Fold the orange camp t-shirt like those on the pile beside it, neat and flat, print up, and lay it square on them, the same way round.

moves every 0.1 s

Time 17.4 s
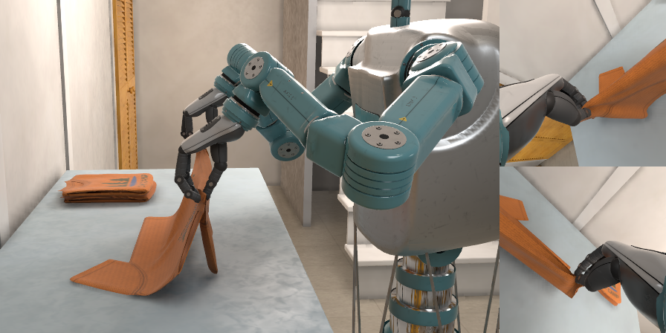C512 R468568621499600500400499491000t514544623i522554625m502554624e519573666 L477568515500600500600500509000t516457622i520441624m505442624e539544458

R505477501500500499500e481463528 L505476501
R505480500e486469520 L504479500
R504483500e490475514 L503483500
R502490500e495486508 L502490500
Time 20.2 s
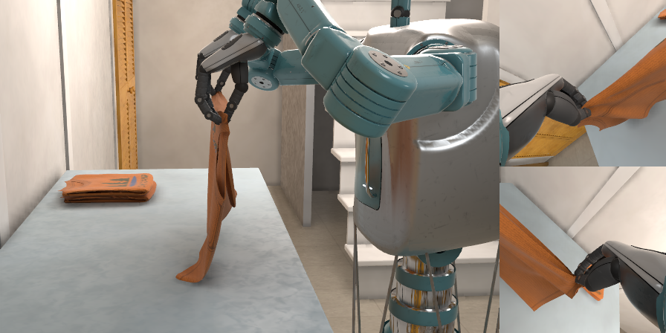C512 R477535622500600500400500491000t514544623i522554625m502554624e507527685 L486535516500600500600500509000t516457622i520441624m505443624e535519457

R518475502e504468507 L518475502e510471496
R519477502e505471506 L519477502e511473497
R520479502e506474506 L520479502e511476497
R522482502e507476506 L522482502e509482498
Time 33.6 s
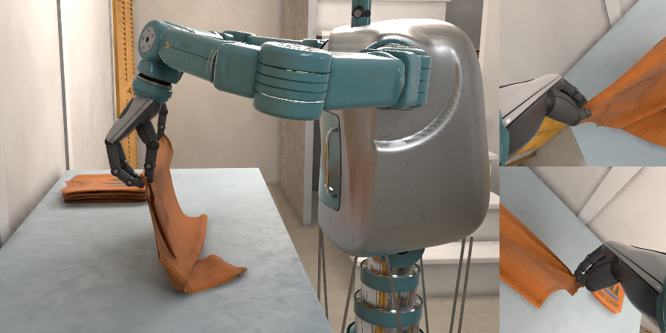C512 R443563619531595503405531492000t514544622i522554625m502554624e487516684 L453562513531595503595469508000t516457623i520442625m504443624e510517459

hold
hold
hold
R495504500 L495504499
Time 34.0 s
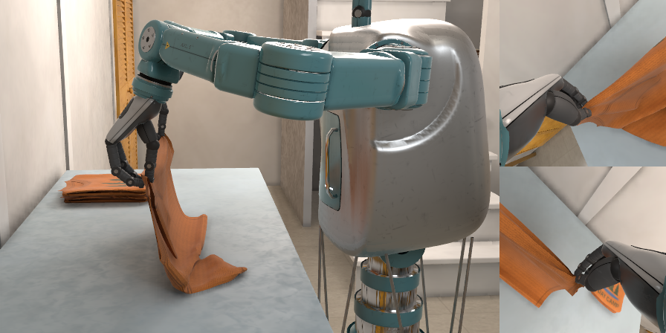C512 R444562619531595503405531492000t514544622i522554625m502554624e488516684 L453562513531595503595469508000t516457623i520442625m504443624e510517459

R490508499 L490508499
R486512498 L486512499
R485513498 L485513499
R484515499 L484515498
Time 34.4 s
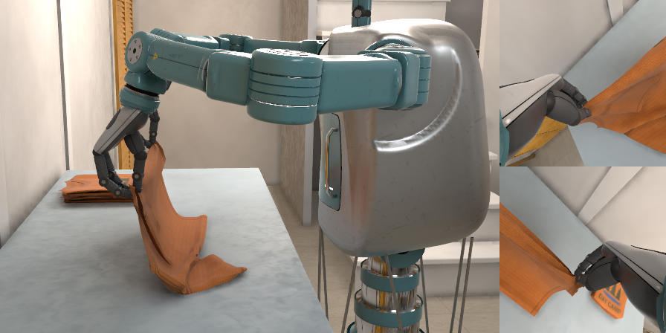C512 R438567618531595503405531492000t514544622i522553624m502554624e486518681 L447567512531595503595469508000t516457623i520442625m504443624e508519461

R482516499 L482516498
R481518498 L481518499
R480519498499500501500 L480519498500500501500
R480520498 L480520498
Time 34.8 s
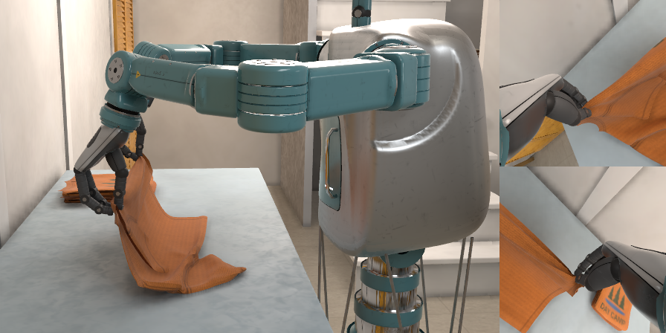C512 R430575618531595503405531491000t514544622i522553624m502554624e483522677 L439575512531595503595469508000t516457623i520442625m504443624e504522464

R479521499 L480521498
R479522498500500501500 L479522498500500501500
R479522498 L479523498
R480522498500500502500 L480522498
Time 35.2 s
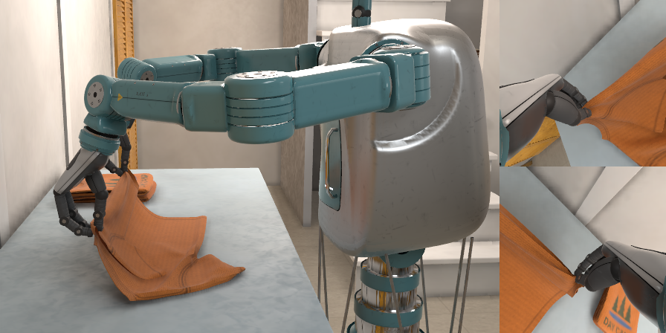C512 R421584617530595503405531491000t514544622i522553624m502554624e480526672 L430584511530595503595469508000t516457623i520442625m504443624e500527469

R481523498 L481523498500500502500
R482524499e495508486 L481523498e491507513
R482523499 L482523498
R482522499500500502500 L482521498499500501500
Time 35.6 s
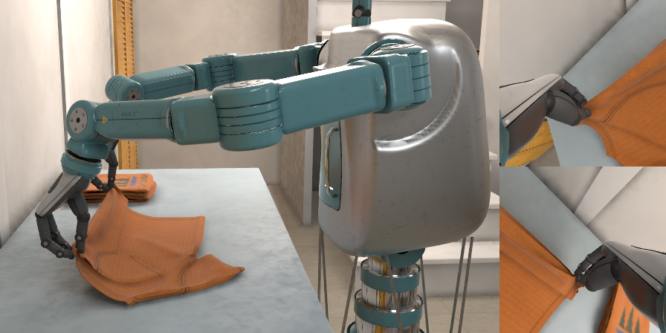C512 R413594616529596503405530491000t514544622i522553624m502555624e478530665 L422594510529596503595471508000t516457623i520442625m504443624e496530475

R484522499 L484522499499500502500
R485521499 L485521499
R486520498499500501500 L486520499
R487519498499500502500 L488519499500500501500
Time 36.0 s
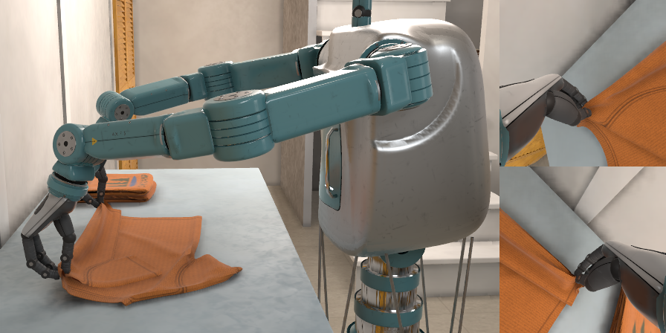C512 R407603616528596502404528491000t514544622i522553624m502555624e476535658 L416603510528596502596472508000t516457623i520442625m504443624e492535482

R489518499 L489518499500500502500
R491515499 L491516499
R492513499500500501500 L492513499
R495508500 L495508499
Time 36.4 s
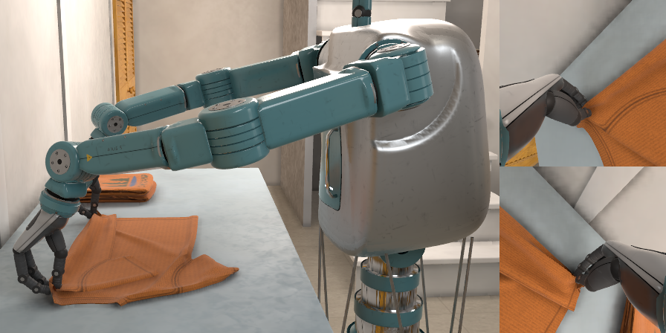C512 R403609615527596502404527491000t514544622i522553624m502555624e475539652 L412609509527596502596473508000t516457623i520442625m504443624e491539488

L498502500500500501500
hold
hold
hold
R500500500500500501500t507534479 Lt505465480i499525488
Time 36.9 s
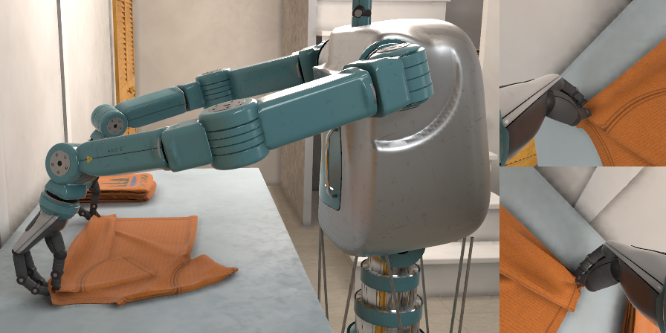C512 R403609615526596502404526491000t514544623i522553624m502555624e475539651 L412609510526597502596474508000t516457623i520442625m504443624e490539488

R500499500t505523489i498484493m502493497 Lt503477489i500518493m501507497
R499499500t502502499i499499499m502501500 L500499499500500501500t500497498i500505498m500501500
R499499500500500501500t501492502i499504501m502503501 L499499499t499508501i499499500m500497501
R500499499t501486502i498511501m502509501 Lt498513501i498494500m500493501
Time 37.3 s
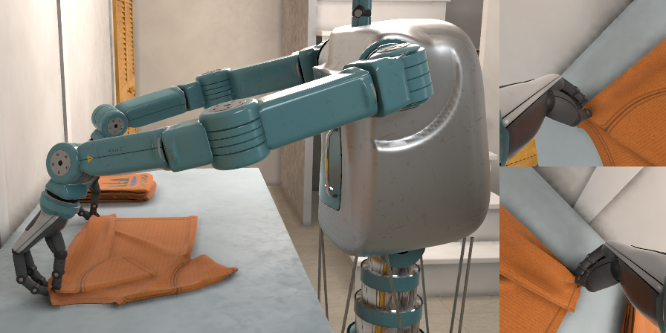C512 R403609615525597502404525491000t514542623i522555625m504557625e476539652 L412609509525597502596475508003t516460623i521443625m504442625e491539488

R500499500t502490502i499505501m501504501 L500499501500500501500t499510502i499495501m500495501
Rt501491500i500507500m500506500 L500499501t499510501i500492501m500493501
R500499500500500501500t500498500i500501500m500501500 Lt500503500i500497500m500498500
R500499500t500494500i500506500m500506500 L499499499t500506500i500494500m500494500
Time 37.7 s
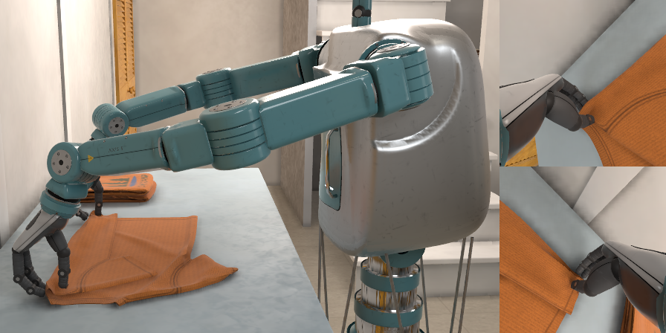C512 R403609615524597502403524491018t516530624i521563625m504563625e476539653 L412609509524597502597476508022t515472624i521435625m504435626e491539487

R499499500t500499500i500502500m500502500 L499499500500500501500t500501500i500499500m500499500
R499499499500500501500t500494500i500507500m500507500 L500499500t500506500i500494500m500494500
R500499499t500499500i500501500m500501500 L500499500t500502500i500498500m500498500
Rt500493500i500506500m500506500 L500499500499500501500t500507500i500493500m500493500
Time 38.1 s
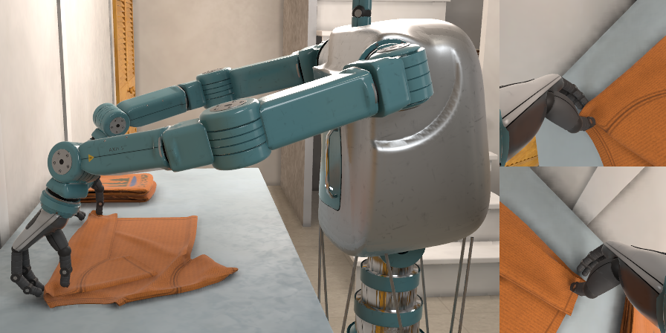C512 R402608615523597502403523491027t515526625i521568626m504568625e476539653 L412608509523597502597477508031t515476624i521430625m504430626e491539487

R500498501t500498500i500501500m500501500 L500498500t500502500i500498500m500498500
R500492500500500501500t500493500i500506500m500506500 L500493500500500501500t501506500i500494500m500494500
R499486500499500502500t500499500i500501500m500501500 L499487500500500502500t501502500i500499500m500499500
R499484500499500503500t500494500i500506500m500506500 L499483500500500503500t500506500i500494500m500494500
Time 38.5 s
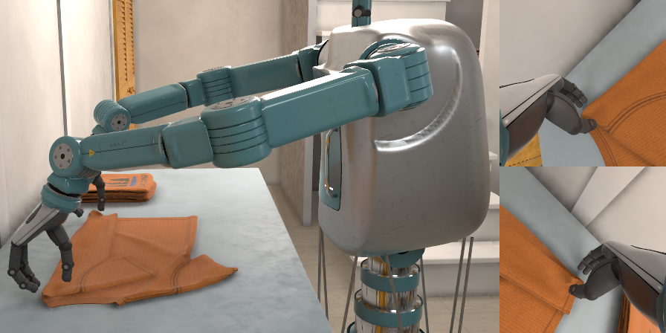C512 R402605615521598502403522491036t515521625i521572626m504572625e476538655 L411605509521598502597479509041t515481624i521425625m504425626e492538485

R500483500500500503500t500499500i500501500m500501500 L500483500t500502500i500499500m500498500
R500483500t500494500i500506500m500506500e500489508 L500483500500500502500t500505500i500495500m500495500
R501484500500500502500t500499500i500501500m500501500e500489508 L501484500500500502500t500502500i500498500m500499500e502489491
R508486501t500494500i500506500m500506500 L509487501500500502500t500504500i500496500m500497500
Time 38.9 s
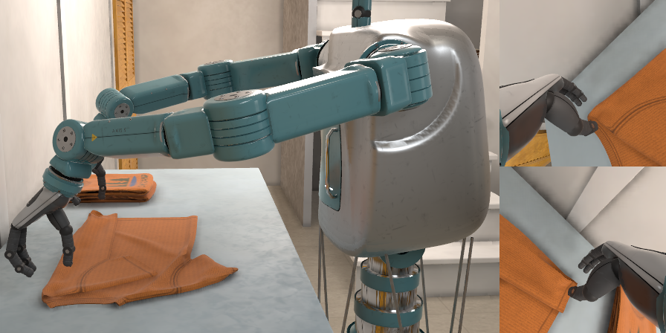C512 R402598615518598502402518491044t515517625i521577626m504577625e476534659 L411598509518598501598482509049t515485624i521421625m504421626e493534481

R518489502500500503500t500499500i500501500m500501500 L518488504500500502500t500502500i500498500
R526489503499500503500t500496500i500504500m500504500 L526489506500500503500t500502500m500498500
R531487503499500503500t500498500i500501500m500501500 L530487507500500503500i500499500m500498500
R534485503500500503500t500497500i500503500m500502500 L534486507500500503500t500501500
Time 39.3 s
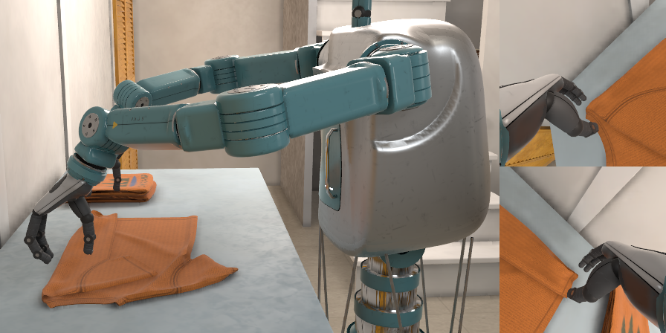C512 R411593616513599501401513491051t515514625i521580626m504580625e480531670 L421593511513599501599487509053t515487624i521420625m504419626e498532472

R537484503500500503500 L536484507500500503500t500501500i500499500
R539484503499500503500m500502500e515490527 L538484508500500504500
R539484504499500503500t500499500 L539483509499500504500t500501500i500499500
R539484504500500503500 L539484509499500503500
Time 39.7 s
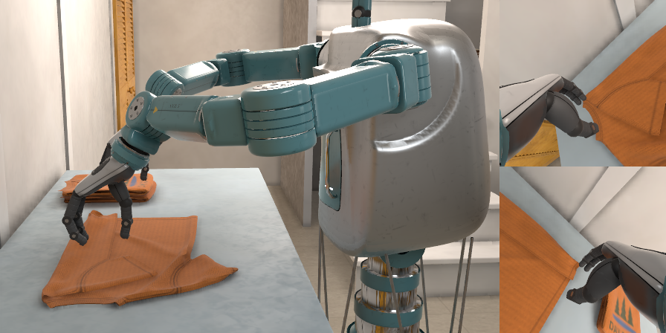C512 R427586618507600500401507491054t515512625i521582626m504582625e487528682 L436586515507600500599493509054t515488624i521419625m504418626e507529462

R538484504500500503500t500499500i500501500 L537484509500500503500t500501500i500499500m500499500e515493487
R535485503500500503500 L534485508500500503500e514492488
R532486503500500503500t500499500m500501500 L532486507500500502500t500501500i500499500e512493490
R528489502500500502500 L528489506500500502500
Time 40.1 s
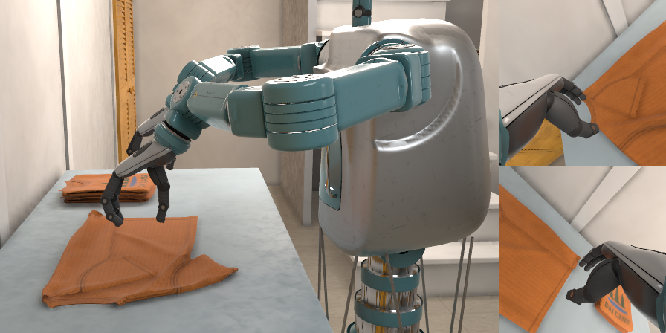C512 R442580619502600500400502491056t515512625i521582626m504582625e493526690 L451580518501600500600498509056t515488624i521418625m504418626e513527457

R523491502500500502500 L522491505
R513495501 L513495503499500501500
R504498501
R500500500
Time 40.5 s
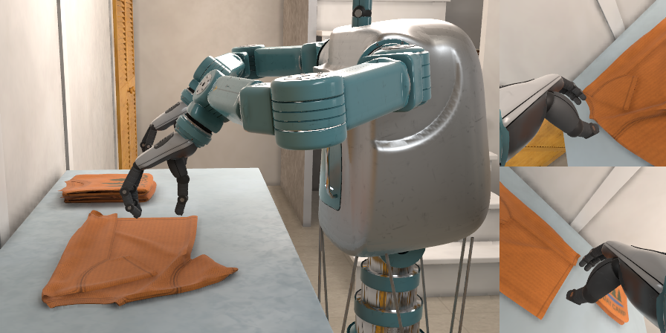C512 R448577619499600500400499491056t515511625i521582626m504583625e495525692 L457577519499600500600501509056t515489624i521417625m504418626e515526455

hold
hold
R495501500m500499500 L498501501501505500500
R489502499 L496502503501510500500t500499500m500501500
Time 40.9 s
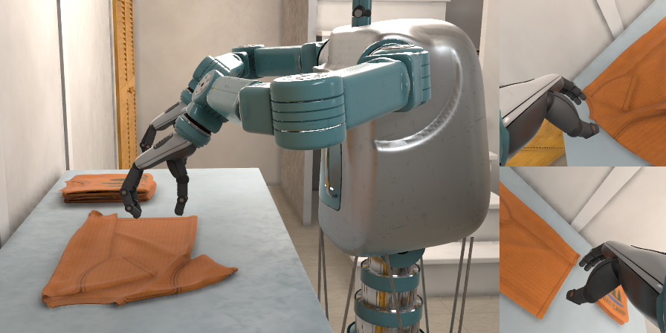C512 R448578619500600500400500491056t515511625i521582626m504583625e495525692 L457578519500600500600500507056t515489624i521417625m504418626e515526455

R486503499t501504500i500498500m500498500 L494503503500512500500i500501500
R485504499500500501500t500502500 L494504503500513501500t500498500i500502500m500502500
R483505499t501505499i500497499m500498499 L494505503500514501500t501496500i500503500
R482505499500500501500t500500499i500499500m500499500 L493506503501515501500t500498500i500502500
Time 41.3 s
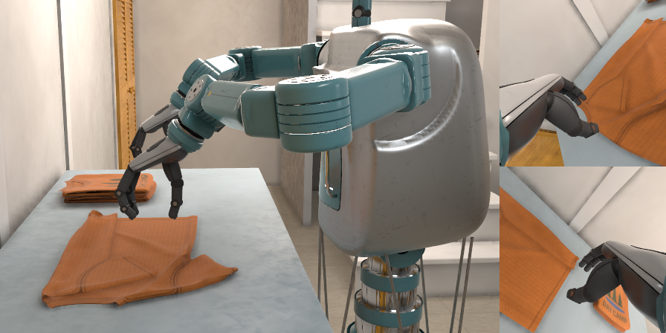C512 R441579619499600500400499491051t515514625i521580626m504581625e493526690 L454579521499600500599501488053t515487624i521419625m504419626e517527454

R482506498 L492507504501516501500t500496500i500503500m500502500
R482507499500500502500t500499500e495501494 L493508504501516501500t500499500i500501500m500501500
R482508499i500499500m500499500e495501494 L493508505500516501500t500501500
R481508499e494502493 L493509504500516501500t500499500i500501500m500501500
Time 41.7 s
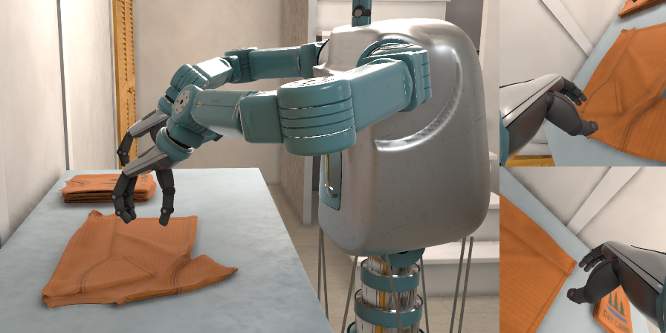C512 R433582618498600500400498491051t515514624i521580626m504580625e491527687 L451582523498600501594502465049t515485624i521421625m504420626e517528454

R482510499499500501500t500504500i500496499m500498499 L493510504501515501500t500501500
R482511499t500502501i500498500m500498500 L493511504501515501500
R483511499500500501500t500505500i500497500m500498500 L493511504500514501500t500499500m500501500e494499504
R484512499500500501500t499500500i500500501 L493512504500513501500t500499500
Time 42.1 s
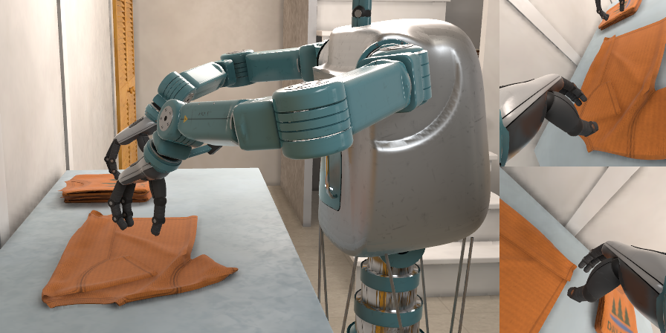C512 R426586618497600500400497491046t515517624i521577625m504578625e488529684 L448587524497600502584504446049t515485624i521422625m504421626e516528455

R485513498 L493513504501512501500t500495500i500503500m500502500
R487513499500500501500t500499500i500499500 L494514504501512500500t500498500i500502500
R488513499i500499499m500499500 L495514503500511500500t500495499i500503499m500503499
R489514500500500501500t500501500i500499499m500498500 L495514503500509501500t500500499i500501500m500501500
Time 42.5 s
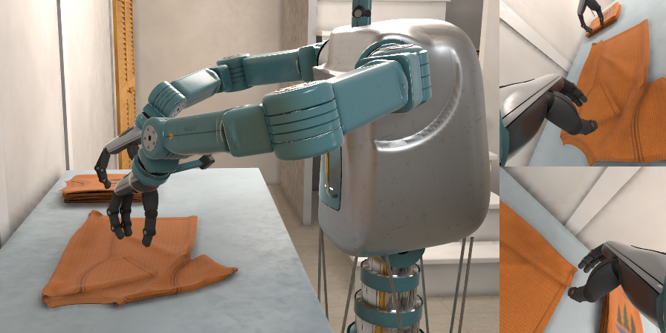C512 R420592618496600500400496491045t515517624i521576626m504577625e486532681 L445592526497600503573504432043t515482624i521424625m504423625e513530457

R491514499500500501500t500504500i500497500m500499500 L496514503500507501500t500501500m500501500
R492514499t500502500i500499500m500498500 L496514502500506500500i500499500
R493514500t500505500i500497500 L496514502500505500500t500497500i500502499m500502499
R494514500t500501500i500499500 L496514502500504500500t500498500i500501500m500502500
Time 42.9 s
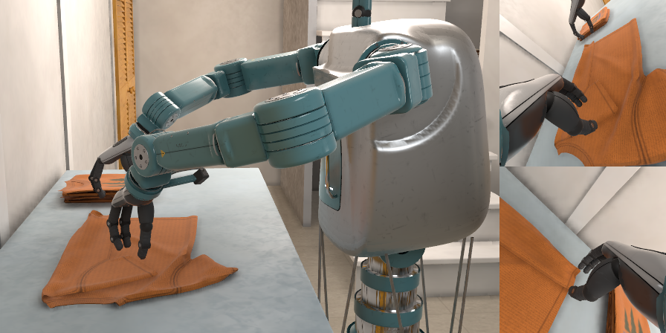C512 R416598617495600500401495491040t515519624i521574625m504575625e485535678 L444598527497600504566505425042t515482624i521425625m504425625e511533459

R496514500t500503500i500498500 L497513502t500496500i500503500m500502500
R497513500t500499500i500501500e499504496 L498513502500502500500t500500501i500500501
R498514500i500501500m500499500e499504496 L498513501t500497500i500501500
R498514499t500499500i500499500m500498500e499505496 L498513501t500501500
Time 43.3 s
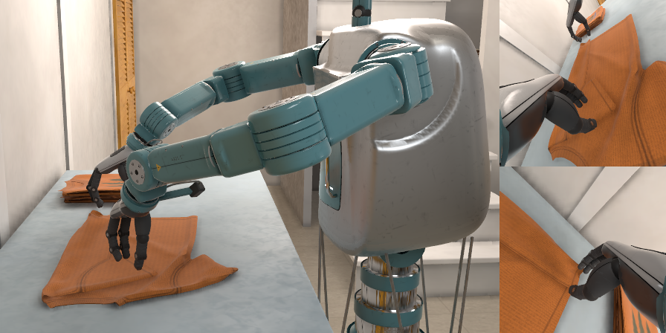C512 R415603617495600500401495491039t515520624i521574625m504575625e485537676 L442604528497600504564505423038t515479625i521426625m504426625e509535461

R499514499t500504500i500497500m500499500 L499513501t500499500m500501500
R498513500t500501500i500498500m500498500 L499513501m499500500
R499512500t500504500i500498500 L499512501t500496500i500502500m500501500
R500510500t500499500i500501500 L499510500t500499500i500501500
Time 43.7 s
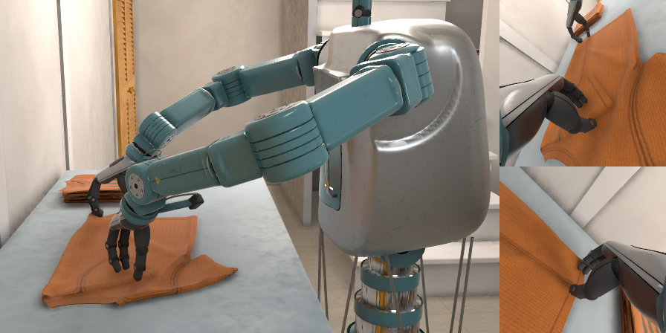C512 R414609617495600500401495491034t515522624i521571625m504572625e485540675 L442609528497600504564505423036t515478624i521427625m504427625e509538463

R500506500 L500505500
Ri500501500 L500502500t500502500
hold
Lt500501500
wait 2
R500501500 L500501500
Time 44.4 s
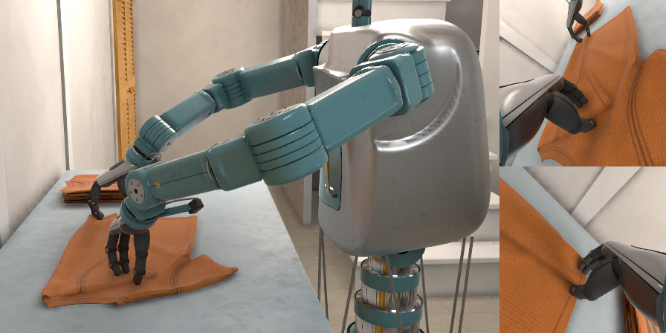C512 R414611617495600500401495491036t515521624i521572625m504572625e485541675 L442611528497600504564505423036t515478624i521428625m504428625e508539463

Rm499500501 L500502500499500499500
R500502500 L500502500498500499500
Rt500504500i500498500m500499500 L500502501t500497500i500501500m500501500
R499502500t501512498i500492499m500496499 L500501501499500499500t501489498i500506499m500504499
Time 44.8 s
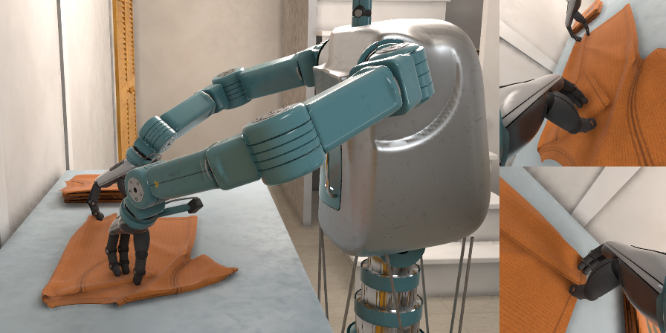C512 R414611617495600500401495491035t515522624i521572625m504572625e485541674 L442611528497600502564503423035t515478624i521428625m504428625e508539464

R498502500t502523494i500486497m501493498 L499501501t502478494i500514497m500507498
R498501500t503530489i499481494m500489496 L499501501t503468488i500521494m500512497
R498500500t502524490i499483494m500490497 L499501501t503471487i499520493m500512496
R498500500t501510497i500491498m500493499 L499500502t501485494i499512496m500509498
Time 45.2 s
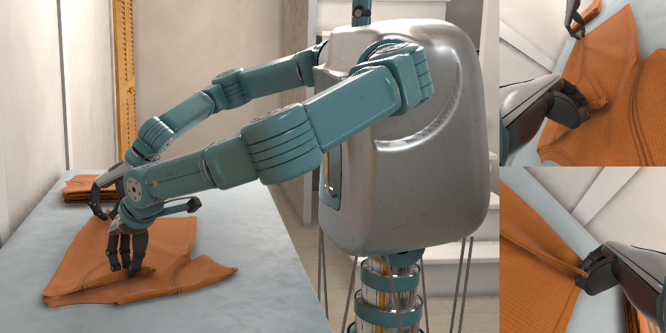C512 R413611617495600500401495491001t517544619i520559622m504562622e484541674 L442611529498600502564502423001t517456619i521442622m504438622e507539464

R498500500i500492498 L498500502t501489496i499510497m500504499
R498500500t500506499i500493499 Lt501492498i500509498m500502500
R498500500t500505499m500498501 L499500501t501493498m500503500
R498500500t499501500i500495499m500499501 L499500502t500496500i501507499m500502501
